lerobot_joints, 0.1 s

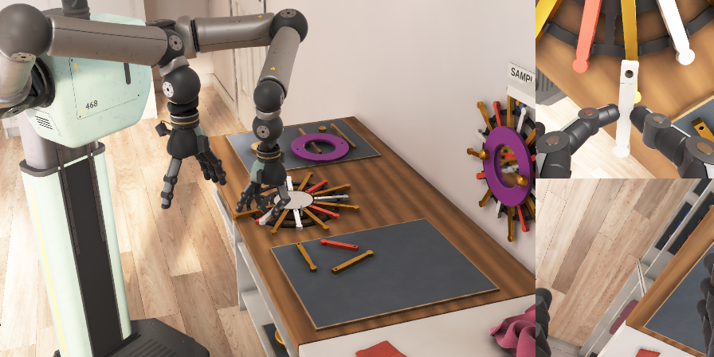R joints 126 20 -115 109 -68 28 87, 479 -74 269, 0 0 -100, 0 100 0, 126, tips 0 -75 145, 23 74 147, 0 74 147, -23 74 147. L joints 98 46 -116 117 -69 -3 -10, 445 224 72, -1 -1 -100, 98 20 -1, 7, tips 0 14 144, 23 -79 145, 0 -11 146, -23 -80 145. Torso joints 709. Base. Camera 1490 -1001 939, -59 68 -43, 77 63 -4
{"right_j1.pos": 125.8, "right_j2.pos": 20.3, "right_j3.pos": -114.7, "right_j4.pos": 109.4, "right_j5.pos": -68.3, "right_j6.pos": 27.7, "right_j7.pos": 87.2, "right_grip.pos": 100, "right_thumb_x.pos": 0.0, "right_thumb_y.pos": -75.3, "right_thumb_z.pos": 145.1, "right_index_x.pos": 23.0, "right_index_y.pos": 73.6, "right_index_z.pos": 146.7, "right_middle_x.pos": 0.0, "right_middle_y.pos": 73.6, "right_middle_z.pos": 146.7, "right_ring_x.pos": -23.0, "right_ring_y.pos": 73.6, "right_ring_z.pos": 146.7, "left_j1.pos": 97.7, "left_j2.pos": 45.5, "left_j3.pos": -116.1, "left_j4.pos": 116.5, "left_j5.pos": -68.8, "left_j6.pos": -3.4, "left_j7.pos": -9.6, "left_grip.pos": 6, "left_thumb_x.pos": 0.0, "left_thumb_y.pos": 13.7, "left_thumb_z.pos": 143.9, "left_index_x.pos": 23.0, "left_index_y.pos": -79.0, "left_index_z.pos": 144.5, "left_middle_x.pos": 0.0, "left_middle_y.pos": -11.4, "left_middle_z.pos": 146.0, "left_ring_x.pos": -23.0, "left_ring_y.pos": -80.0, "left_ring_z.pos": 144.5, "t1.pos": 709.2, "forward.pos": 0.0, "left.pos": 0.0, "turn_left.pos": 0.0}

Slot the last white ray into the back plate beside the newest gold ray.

{"right_j1.pos": 125.8, "right_j2.pos": 20.3, "right_j3.pos": -114.7, "right_j4.pos": 109.4, "right_j5.pos": -68.3, "right_j6.pos": 27.7, "right_j7.pos": 87.2, "right_grip.pos": 100, "right_thumb_x.pos": 0.0, "right_thumb_y.pos": -75.3, "right_thumb_z.pos": 145.1, "right_index_x.pos": 23.0, "right_index_y.pos": 73.6, "right_index_z.pos": 146.8, "right_middle_x.pos": 0.0, "right_middle_y.pos": 73.6, "right_middle_z.pos": 146.8, "right_ring_x.pos": -23.0, "right_ring_y.pos": 73.6, "right_ring_z.pos": 146.8, "left_j1.pos": 99.3, "left_j2.pos": 53.8, "left_j3.pos": -119.1, "left_j4.pos": 125.5, "left_j5.pos": -69.3, "left_j6.pos": -7.0, "left_j7.pos": -30.2, "left_grip.pos": 0, "left_thumb_x.pos": 0.0, "left_thumb_y.pos": 3.0, "left_thumb_z.pos": 139.0, "left_index_x.pos": 23.0, "left_index_y.pos": -77.2, "left_index_z.pos": 145.5, "left_middle_x.pos": 0.0, "left_middle_y.pos": 6.3, "left_middle_z.pos": 137.7, "left_ring_x.pos": -23.0, "left_ring_y.pos": -79.1, "left_ring_z.pos": 144.5, "t1.pos": 709.2, "forward.pos": 0.0, "left.pos": 0.0, "turn_left.pos": 0.0}
